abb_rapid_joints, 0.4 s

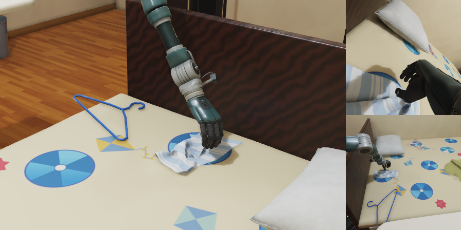R joints 79 24 -138 63 -11 -9 122, 660 -126 58, 13 0 -99, 88 47 11, 26, tips 17 26 125, 21 67 125, 4 67 125, -13 68 122, -27 69 109. Torso joints 514. Camera 1915 -430 805, -88 13 -46, 14 99 2
MoveAbsJ [78.7,23.8,-137.9,62.7,-10.9,-8.6,122.3], vmax, fine, tool0;
g_MoveTo 26.0;
Set_thumb [17.3,26.3,124.5];
Set_index [21.3,67.3,125.2];
Set_middle [4.1,67.3,125.3];
Set_ring [-12.7,67.5,121.7];
Set_little [-27.4,69.3,109.4];
Set_torso [513.7];

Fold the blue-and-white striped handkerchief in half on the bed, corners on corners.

MoveAbsJ [84.2,32.4,-139.7,76.7,-15.5,-2.2,115.4], vmax, fine, tool0;
g_MoveTo 26.1;
Set_thumb [15.5,25.9,124.7];
Set_index [21.3,67.4,125.2];
Set_middle [4.2,67.4,125.2];
Set_ring [-12.7,67.6,121.7];
Set_little [-27.4,69.4,109.5];
